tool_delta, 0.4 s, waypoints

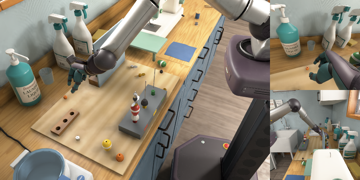R -253 654 690, -44 87 -23, -46 0 89, 19, tips 15 23 125, 15 70 126, 6 44 74, -10 41 66, -21 39 60. Base. Camera 1608, 0 70 72, 100 0 0

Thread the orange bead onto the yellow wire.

R495508521500501500499t500499500i500500500m500500500r500500500l500500500 B500500500
